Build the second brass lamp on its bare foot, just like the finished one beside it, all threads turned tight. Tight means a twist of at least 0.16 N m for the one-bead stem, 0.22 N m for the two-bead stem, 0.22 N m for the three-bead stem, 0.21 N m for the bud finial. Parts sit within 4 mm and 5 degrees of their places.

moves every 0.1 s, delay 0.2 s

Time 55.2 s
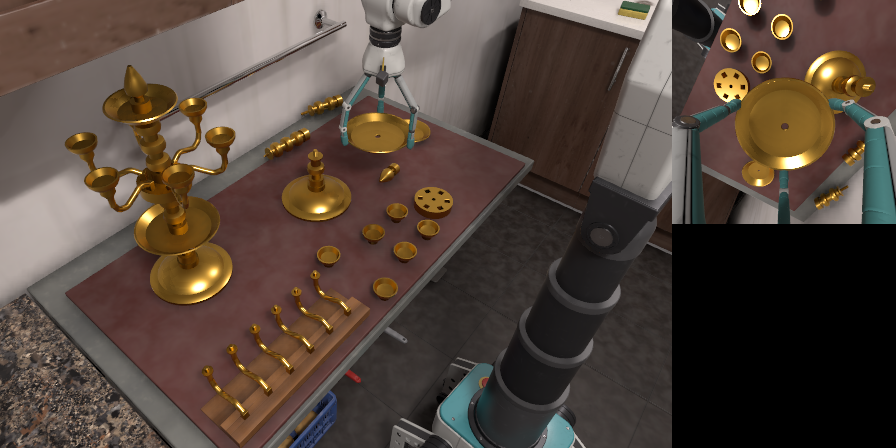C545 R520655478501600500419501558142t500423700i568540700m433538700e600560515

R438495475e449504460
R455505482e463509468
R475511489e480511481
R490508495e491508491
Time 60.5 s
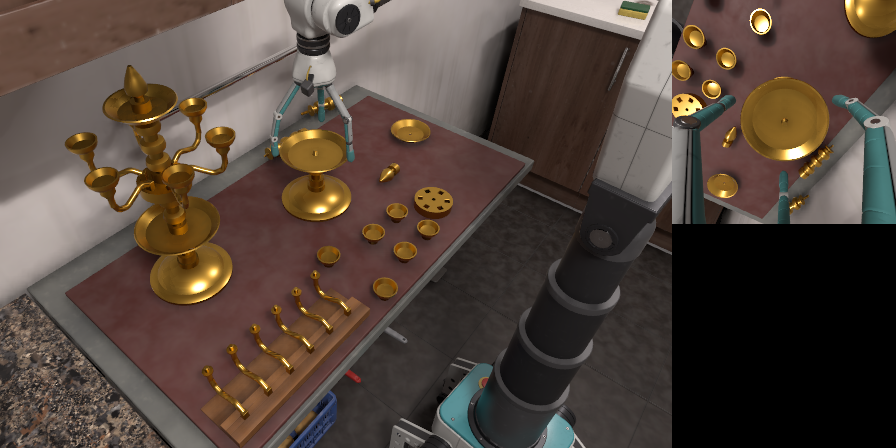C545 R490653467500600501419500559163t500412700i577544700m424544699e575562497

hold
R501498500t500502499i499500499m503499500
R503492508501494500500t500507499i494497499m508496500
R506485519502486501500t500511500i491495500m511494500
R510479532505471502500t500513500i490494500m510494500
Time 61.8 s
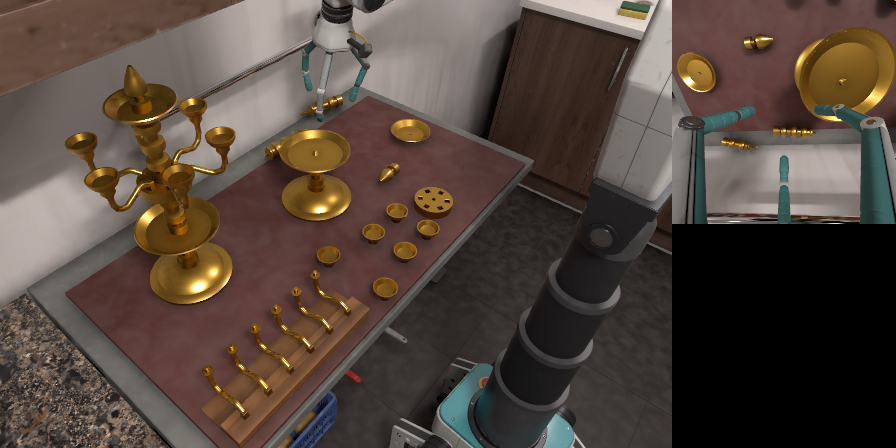C545 R496647501489598518410498456094t500448699i548528699m455526699e590554510

R507532563519442491500t500512500i490494500m510494500
R507538563521443489500t500505500i490494500m509495500e512513507
R507543563522444487500t500505500i496498500m504497500e509514504
R507546561522445486500i496498500m503498500e503517502
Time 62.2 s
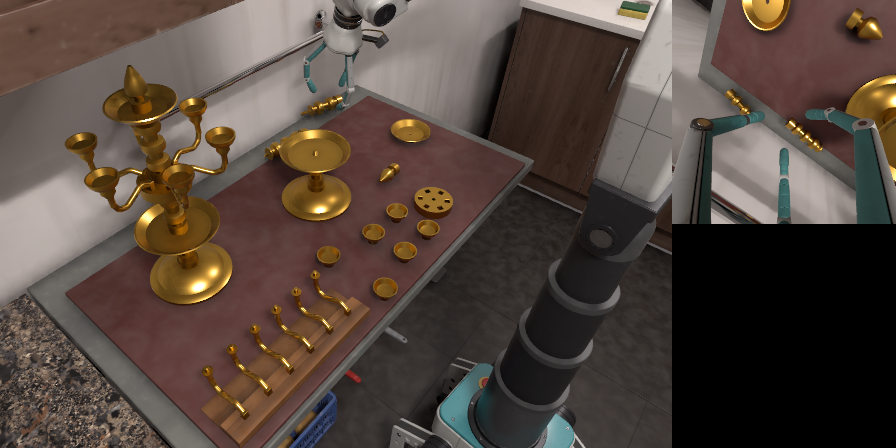C545 R498657523483594529457519412065t500462699i536520699m467519699e596557513

R507550559522446484500t500503500i497498500m503498500e505529501
R506551556522450484500t500509498i487492497m513493497e505537499
R506550552521455485500t500501500i499500500m501500500e506546498
R505544542516466489500t500498501i501501501m497502501e504542496
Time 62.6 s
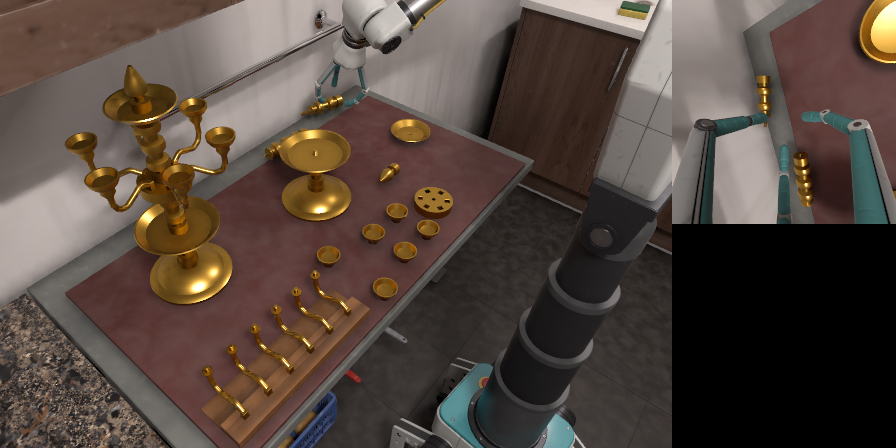C545 R500673544477589539518543412053t500467699i529517699m473516699e598565514

R505535532511477492500t500495501e504537495
R503520519507488496500e502525496
hold
R500502501
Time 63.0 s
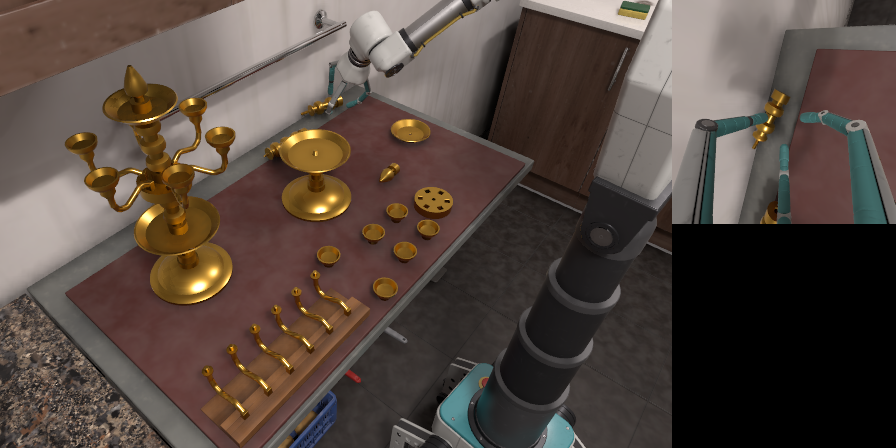C545 R501685557474586544549551430057t500465699i530518700m470517700e599576513

hold
hold
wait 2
R498502504499500501500
R495506510
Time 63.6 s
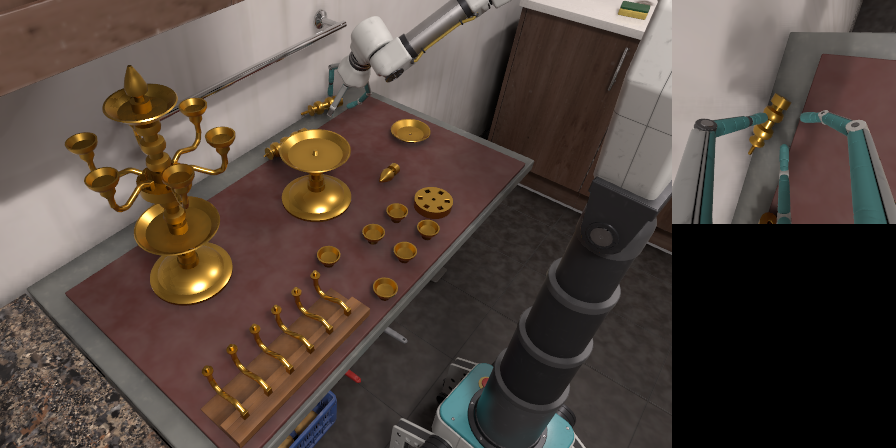C545 R501686558473585545550552431057t500465699i530518700m470518700e599578512

R492510515
R490511515
R492509512
R493506508
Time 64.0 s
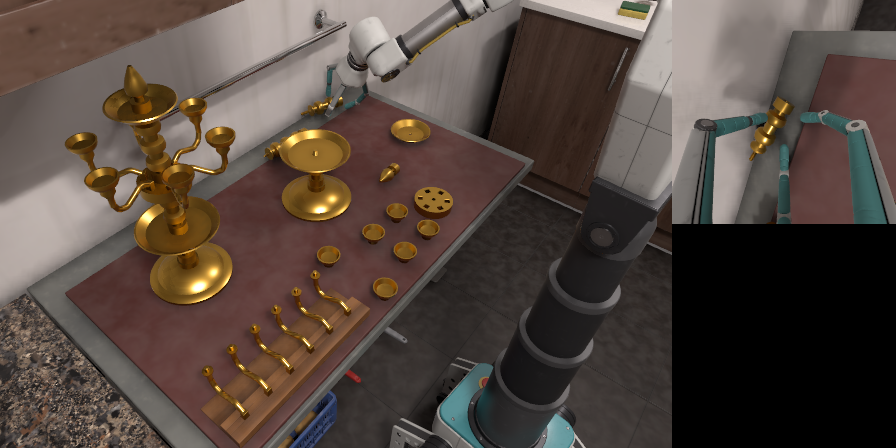C545 R499689562473585544550552431057t500465699i530517700m470518700e596581510

R497504504
hold
R500500500
hold
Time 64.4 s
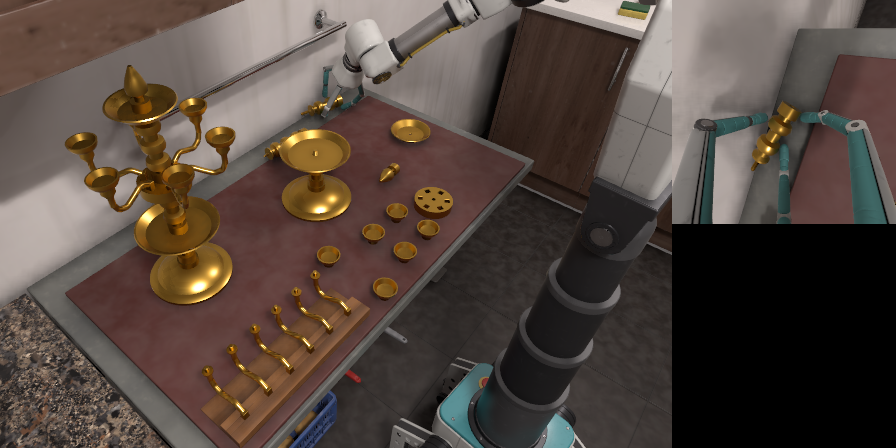C545 R497691564473585544550552431056t500465699i530517700m471517700e594583508

Rm498501500
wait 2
Rt500505500i495497499m505498500
Rt500511500i490494499m510495500
Rt500512500i489494499
Rt500499500i490494500m510494500
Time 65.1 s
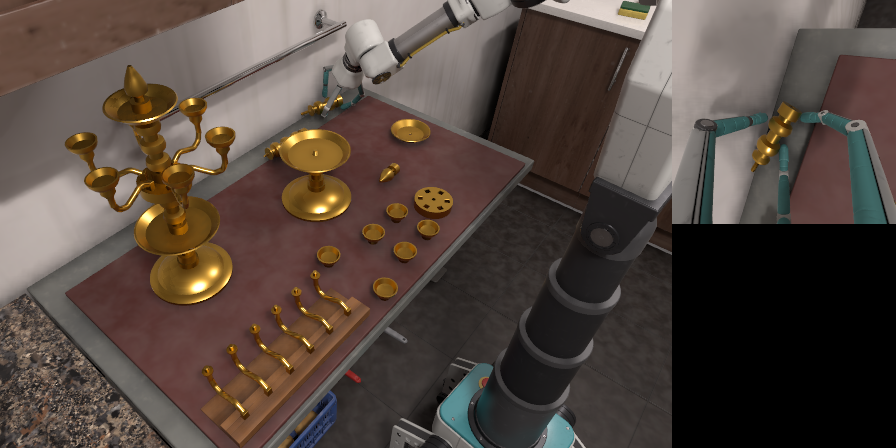C545 R497691564473585544550552431052t500468699i528516699m472516699e593584508

Ri490492500m503498501
Ri500498499m503498500
Rt500502500i499497499
Rt500517496i483488493m518490493
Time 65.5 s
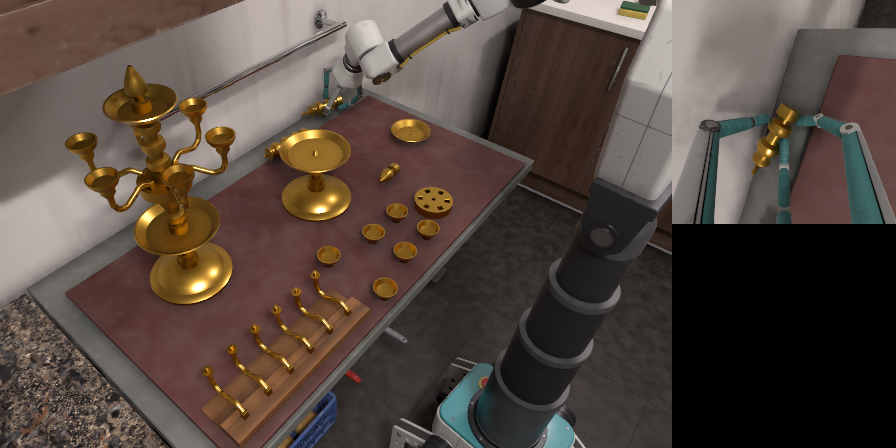C545 R497692565473585544550552431038t500468700i519513700m482510700e593584508

Rt500531490i464478484m534480484
Rt500540484i454471474m542474475
R502495496i465476480m540473476
R503490493t500537486i465476480m539472476
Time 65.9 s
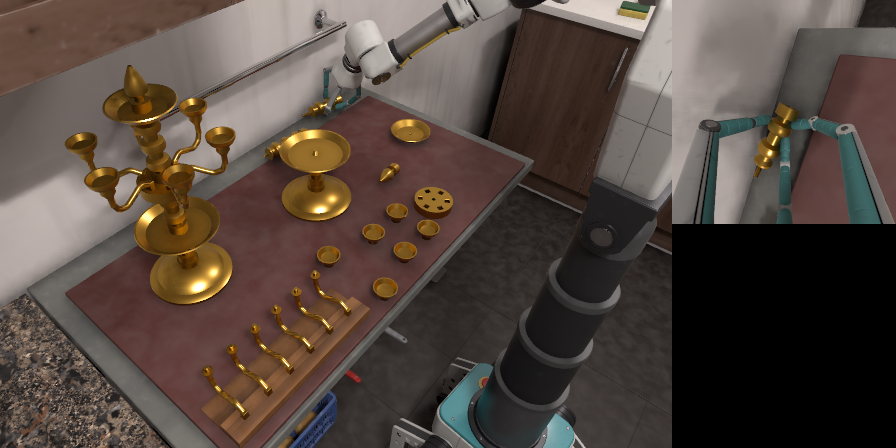C545 R497692565473585544550552431027t500471699i512510697m488510698e593584507

R506485488t500536487m539470476
R510482482i465475480
R513480477499500499500m538468475
R516478471495500497500
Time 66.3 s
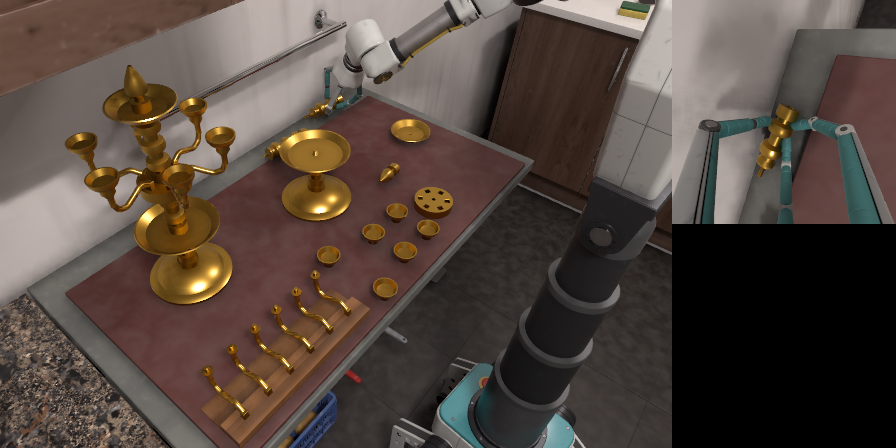C545 R498690563473585544550552431026t500474698i512510697m489511698e595582509

R516477468491500494500m537467475
R517478465487501492500e505473508
R517479463486501490500e501476505
R517480461485501490500i465476480m537466475e498477503
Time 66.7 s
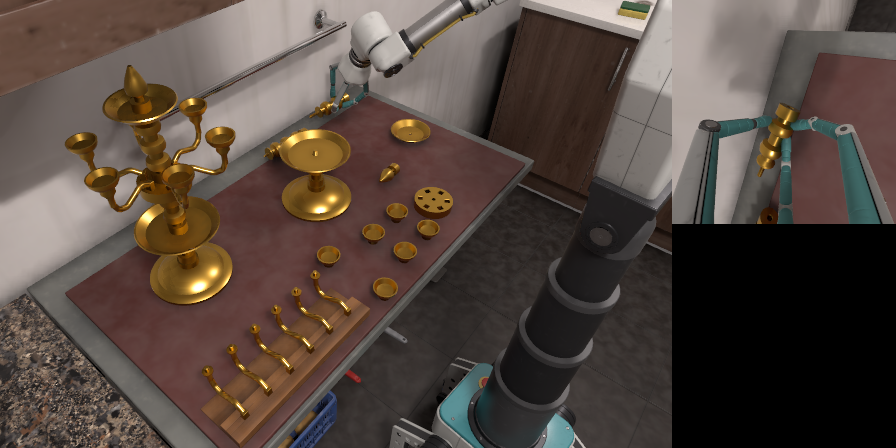C545 R503684554476589540552546428026t500473698i512510697m488511698e601574514

R517482460485500490500
R518484460485500490500
R518489460484500489500
R518494461483501488500i466477481m537465474
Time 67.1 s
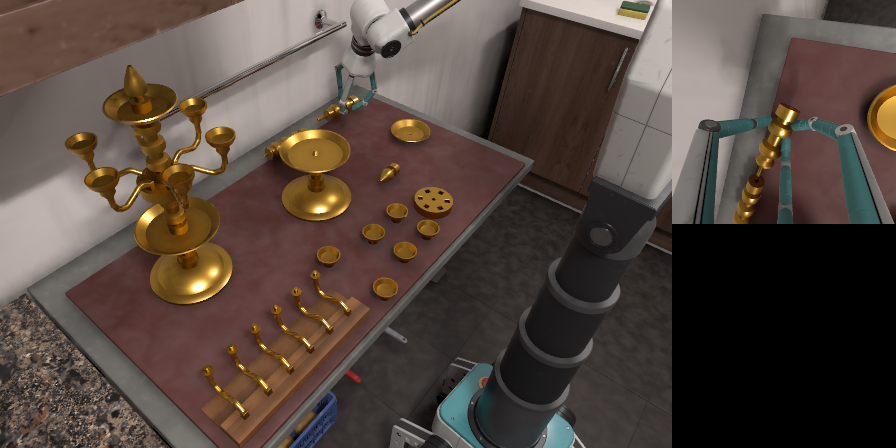C545 R509680543486595527555530422026t500473698i512510697m488510698e601568515

R515503466484501489500
R511513475488501491500
R507516485492500495500i468477482m537465474
R504511492
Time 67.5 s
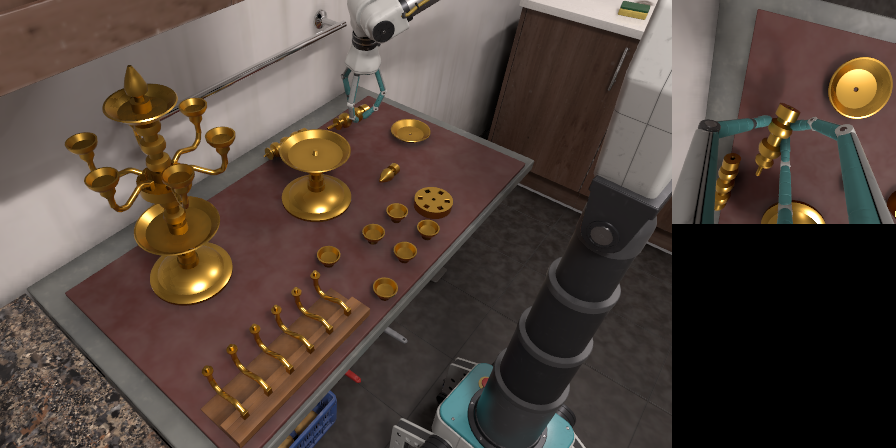C545 R516679528500600507557506418026t500473698i511510697m488510698e599567514

hold
R500498498500500500500i469478484m537465474
R500497498
hold
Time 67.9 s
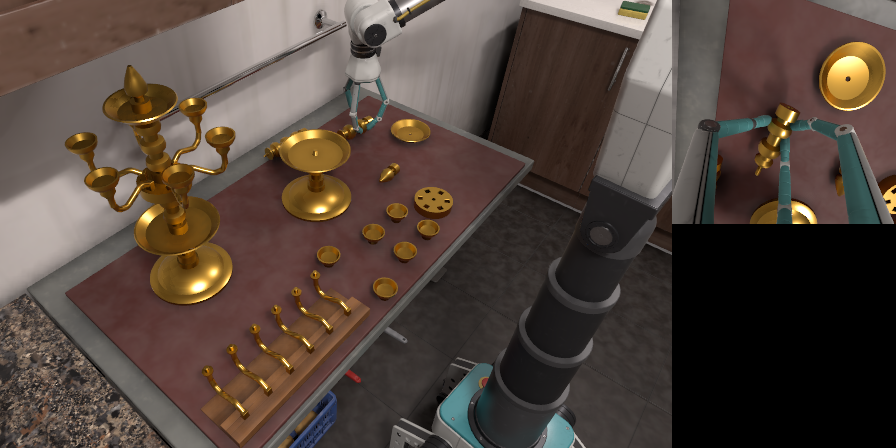C545 R517683525503600502557500418026t500472698i511509697m487509698e598570513

hold
Ri471479484m537464473
hold
hold
R500500499500500501500i472479485m536464474
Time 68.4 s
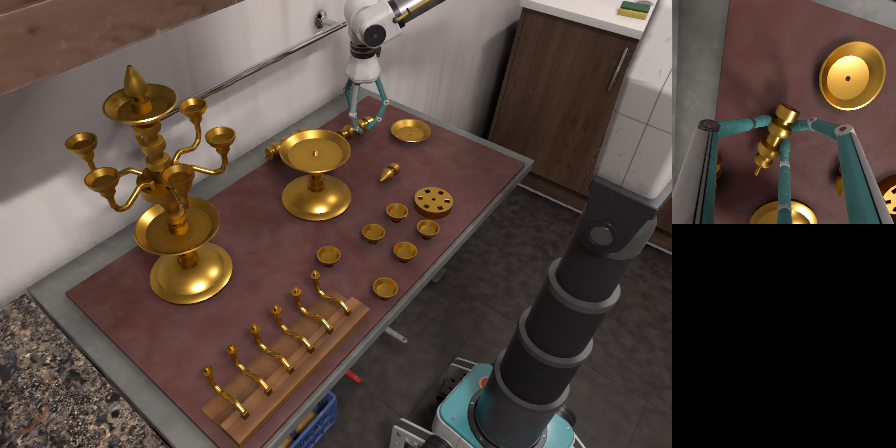C545 R517684525503600502557500418026t500472698i511509697m487509698e597570513

R501503498
R501506498e498505499
R501506498500500501500i473479486m536464473e497505499
R500505498e498505499
R500503498t499537486i474480486m536463473e499505499
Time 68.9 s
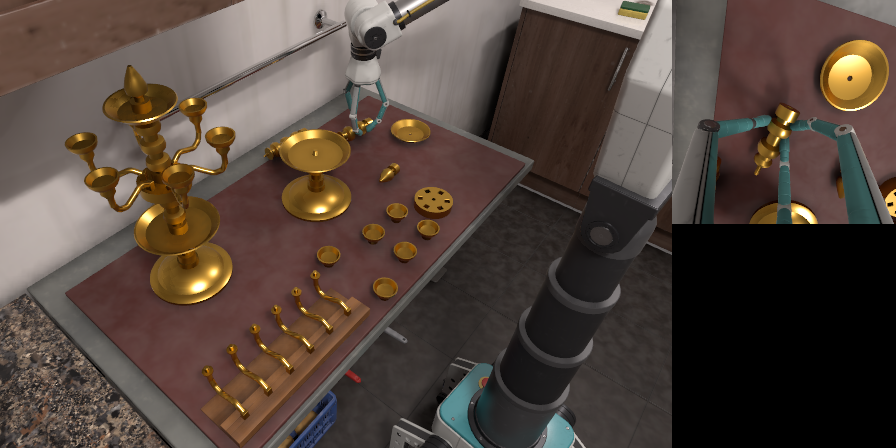C545 R517685525503600502557500418026t500472698i511509697m487508698e597571513

R501501498e497504499
Rt499538486i475480487
hold
hold
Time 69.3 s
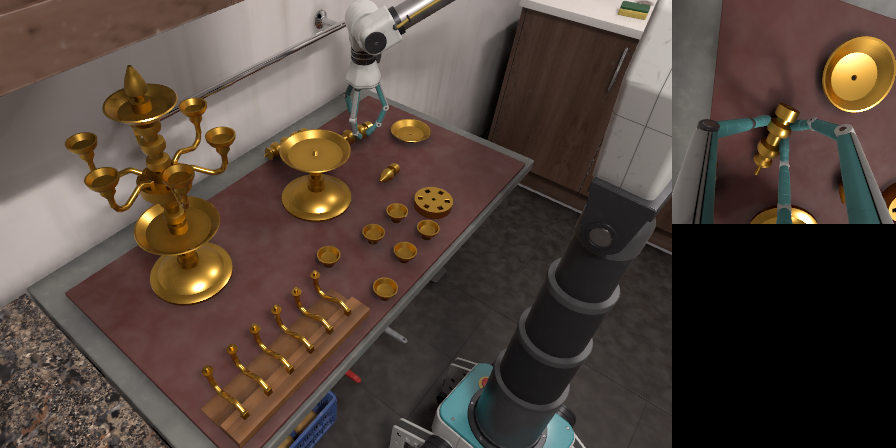C545 R517687525502600502557500418026t500471698i511509697m487508698e597572513

Rt499538487i476481488m536463473
hold
R501498499t500520495i488490495m521482489
Rt500500499i499500500m500500501
Rt500499500i501500500m499500500
R500498498t500499500i501501500m498500500
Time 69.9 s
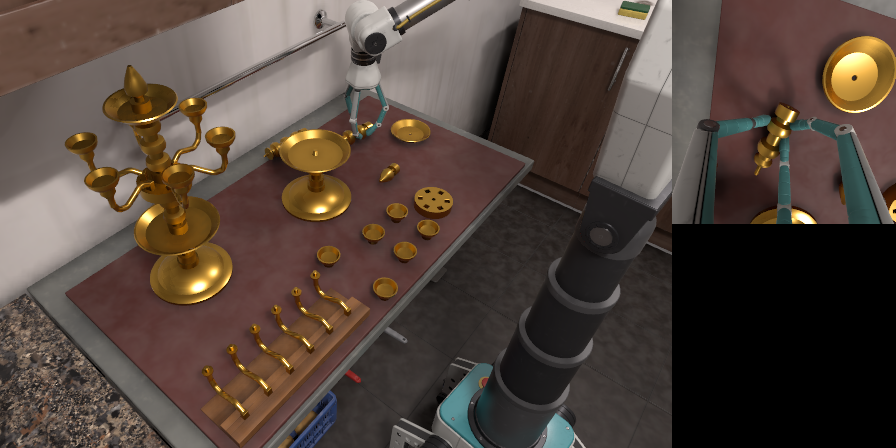C545 R517688525502600502557500418027t500470698i512509697m487509698e597572513

R500499498t500499500i502501500m498500499
Rt500499500i502501500m498501500
Rt500491500i514507501m487507500
Rt500483501i523511502m481511501
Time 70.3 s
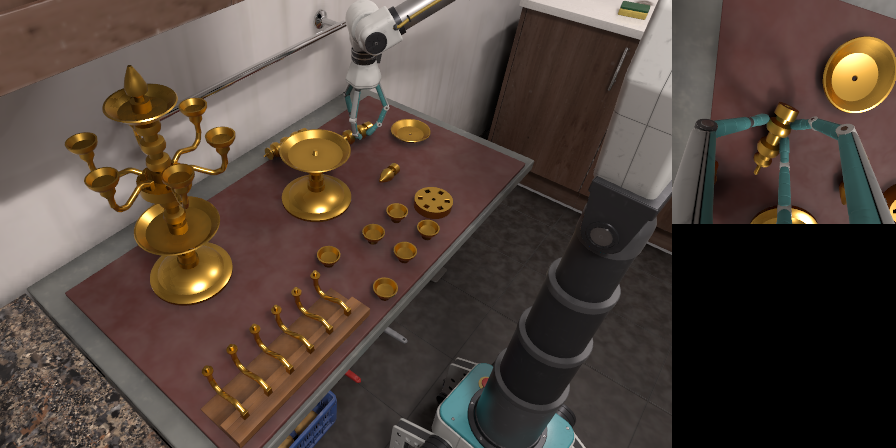C545 R517688525502600502557500418032t500467698i513510697m485510698e597572513

Rt500480501i524512502m479512501
Rt500490501i515507501
Rt500499500m493503500
Rt500504500
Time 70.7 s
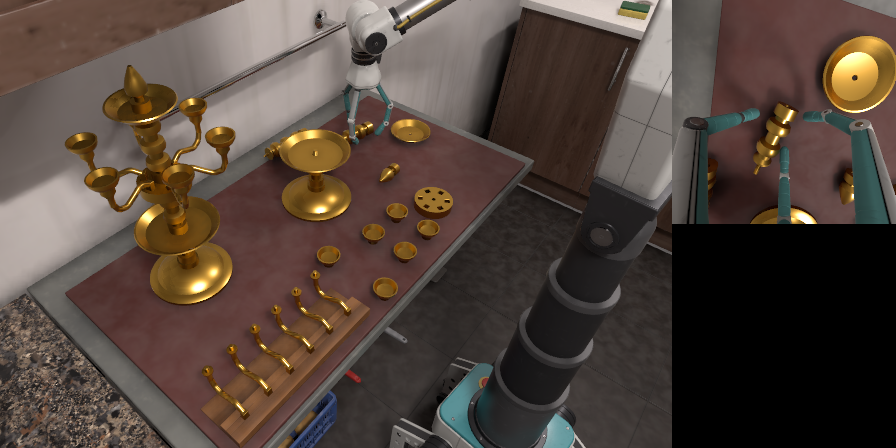C545 R517688525502600502557500418081t500447699i538523700m463522699e597572513

Rt500505500m499500500
Rt500504500
R500491498
R500477498
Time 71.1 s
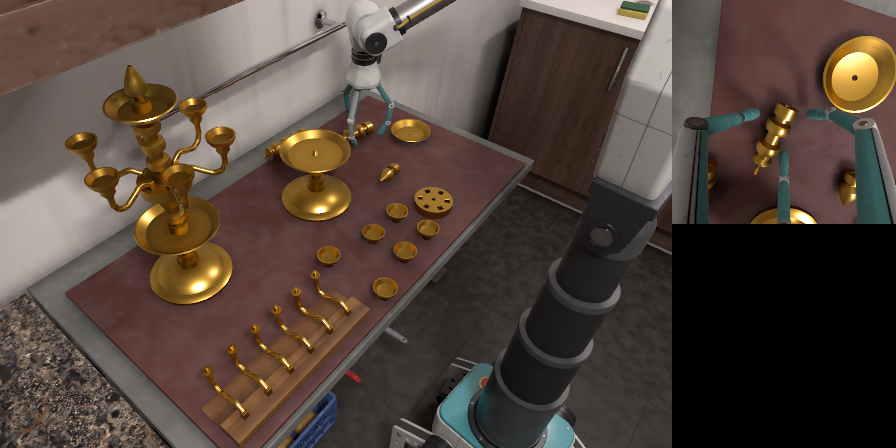C545 R517688525502600502557500418080t500452699i540523700m460523699e597572513

R498467498500509500500
R497464496500525500500e503481504
R496472495500542500500e499485501
R495482495500555500500e497491499
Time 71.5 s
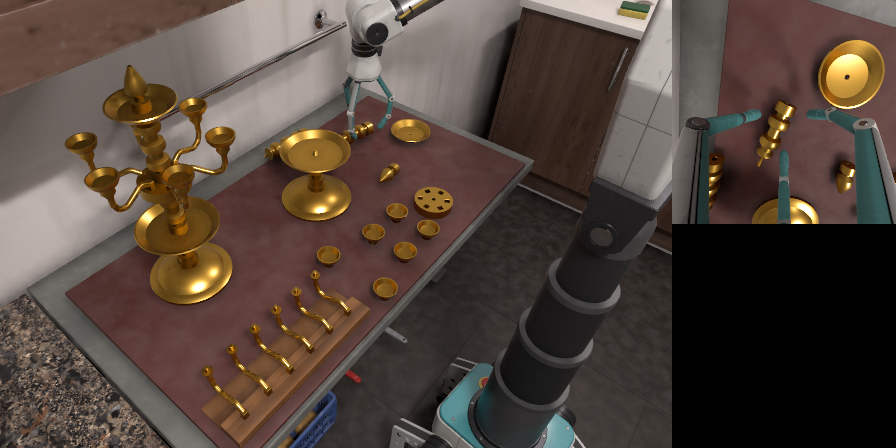C545 R517681525502600502553500415079t500454699i540523700m460523699e598569514

R495490495500563500500e494496497
R495495495500566500500e495499497
R495497495500567501500e495500498
R495498494500567501500e495499498
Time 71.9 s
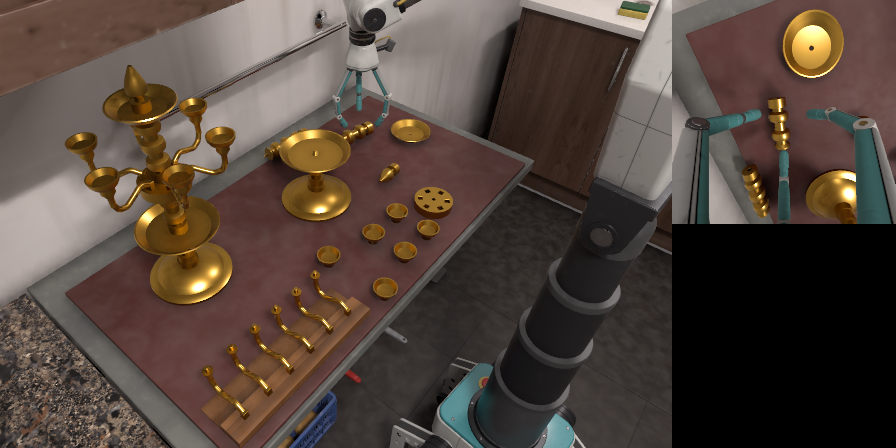C545 R515675524502600500486500401079t500454699i540523700m460523699e597564514

R494497494500567501500
R494497494500567501500
R494498494500567501500e496499498
R495499494500567501500e498500499
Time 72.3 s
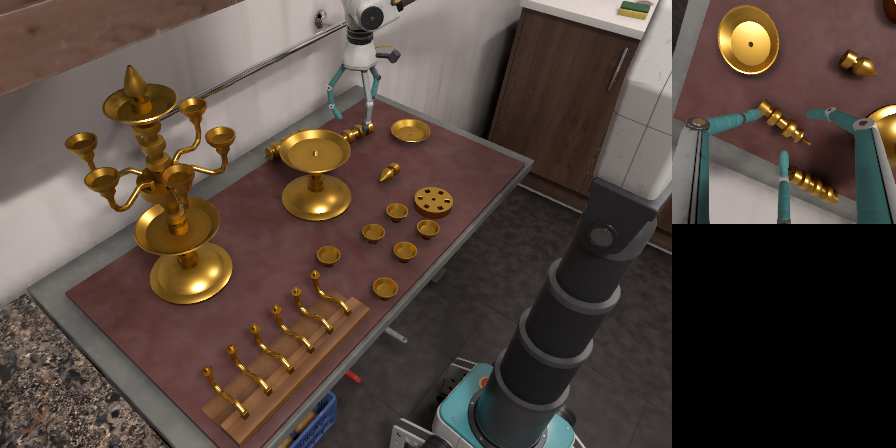C545 R513675523501600499428500431079t500454699i540523700m460523699e597564513

R494499493500567501500e497499498
R494500493499567501500e498499498
R493499493499567502500e496498498
R494500494500567502500e496498498
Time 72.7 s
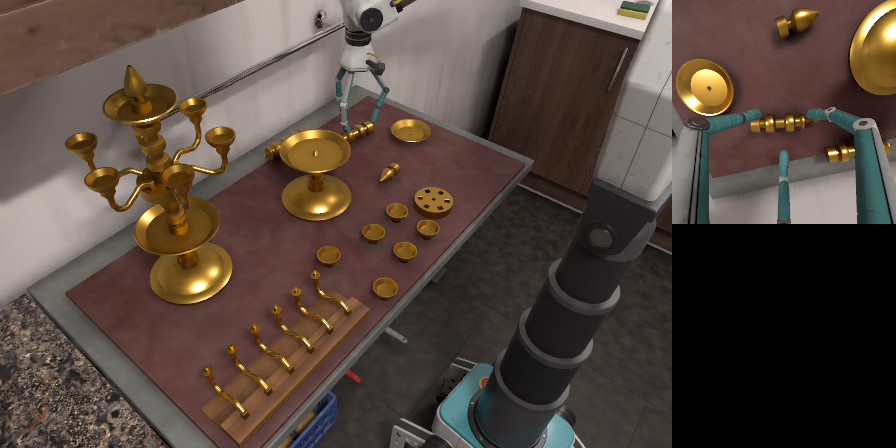C545 R511675521499600499400499509079t500454699i540523700m460523699e595563513

R494500493500567502500e496498498
R494500493500567502500e497499498
R494501493499567502500e494500497
R494501493499567502500e493499496
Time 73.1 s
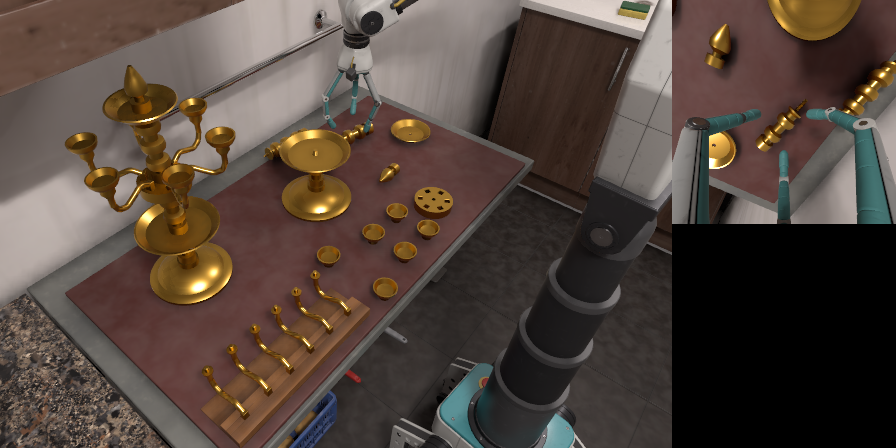C545 R509675519497600500427497568079t500454699i540523700m460523699e595562512

R494502494499568502500
R494503494499568502500
R494504493499567502500e493503495
R494504493499565502500e490503494
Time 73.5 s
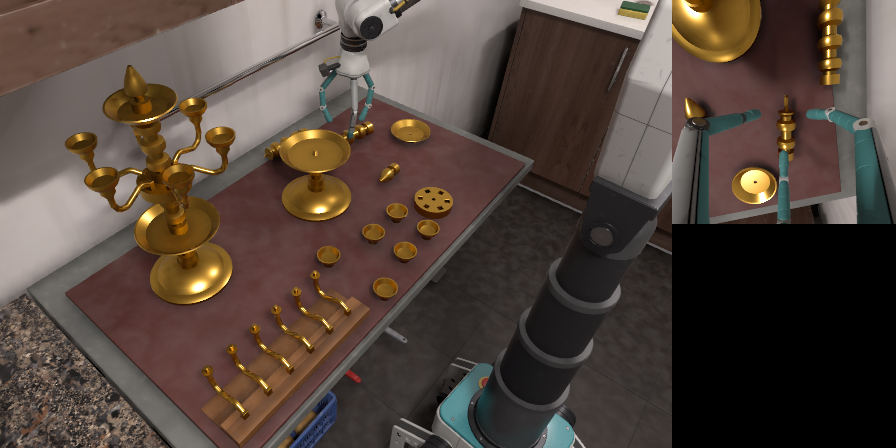C545 R507676518495600503504498600079t500454699i540523700m460523699e592561511

R494504494500559502500e491503494
R495504495500549502500e491502494
R496504496500535502500
hold
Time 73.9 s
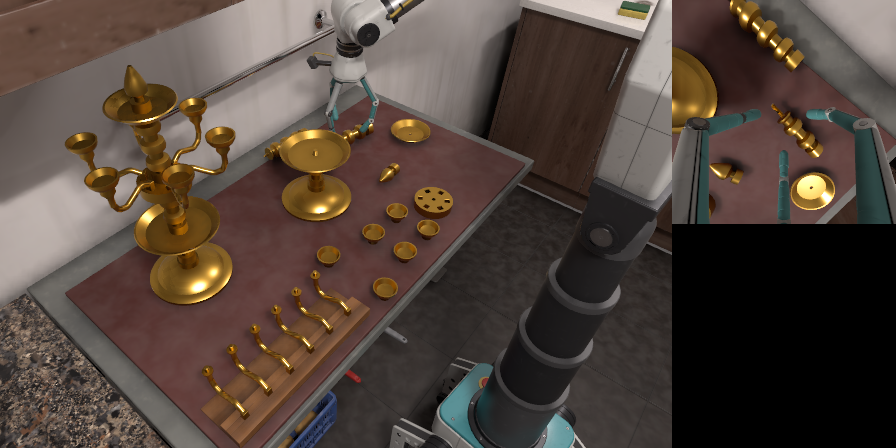C545 R505678516496600504561499579079t500454699i540523700m460523699e590561510

hold
R500499499500502500500
hold
hold
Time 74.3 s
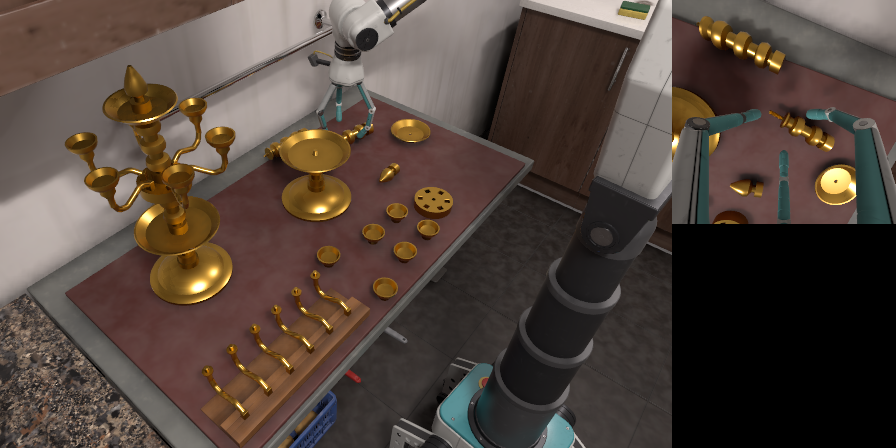C545 R504679516496600505578500563079t500454699i540523700m460523699e588562508

hold
hold
R500507500
R499516501
R499524502
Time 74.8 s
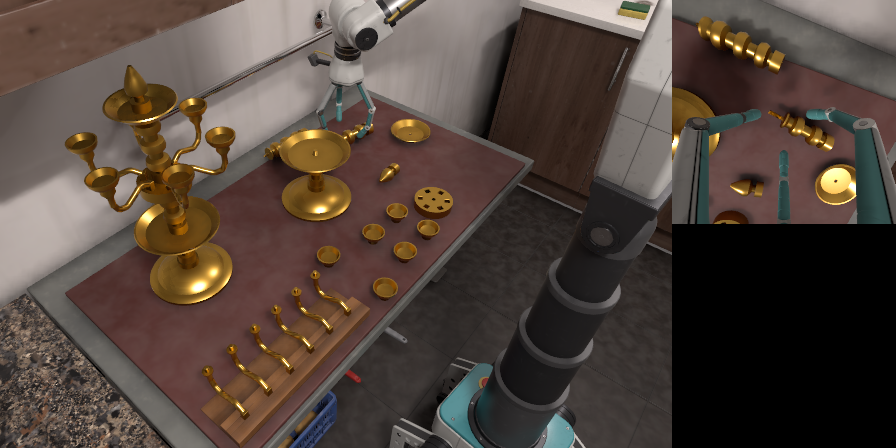C545 R504679516496600505578500563079t500454699i540523700m460523699e588562508

R498524501
R499518500
hold
hold
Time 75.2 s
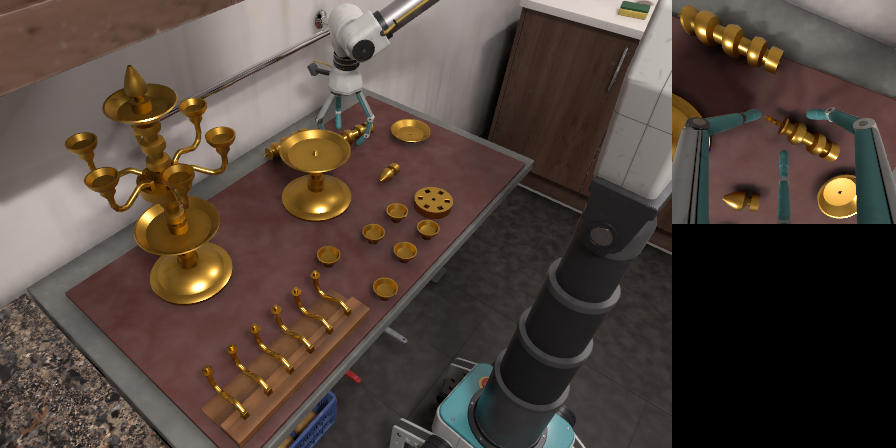C545 R504686517496600505578500563079t500454699i540523700m460523699e587567507

hold
hold
Ri485491500m514492500
Ri488493502m511494502
Ri488493502m511494502
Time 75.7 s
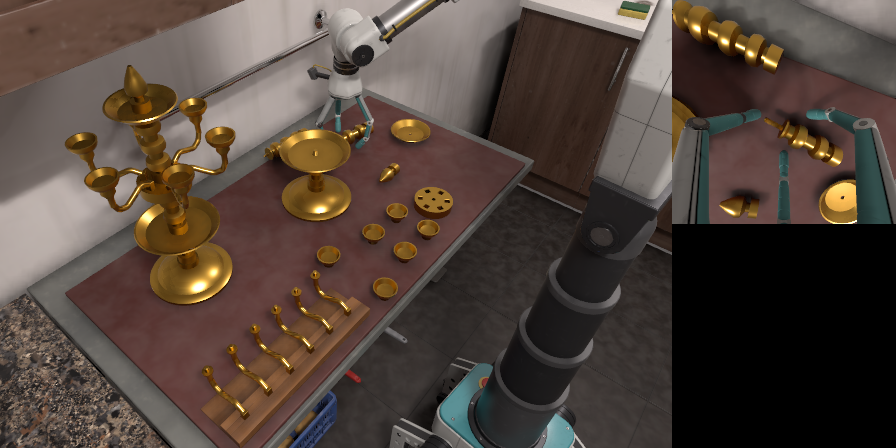C545 R503688517496600505578500563079t500454699i539523700m461523699e586569506

Ri488493501m511494501
Ri486492500m513492500
Ri486492499m514492499
Ri486492498m514492499
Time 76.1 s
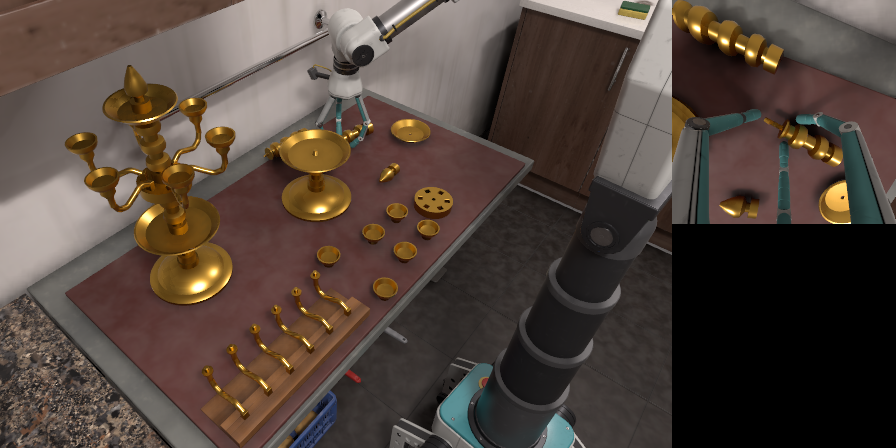C545 R504688517496600505578500563049t500454699i519511701m479512701e586569506

Ri486492497m513493498
Ri484492496m516492497
Ri485493496m516493496
Ri486496496m516495496
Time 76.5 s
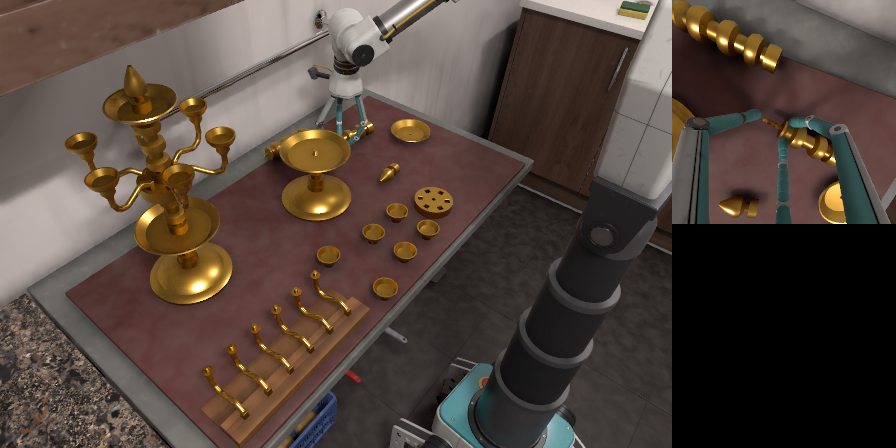C545 R504688518496600505578500563039t500454699i514506702m485507702e586569506

Rm516497496
hold
hold
R503489501499500500500
R506480503497500501500
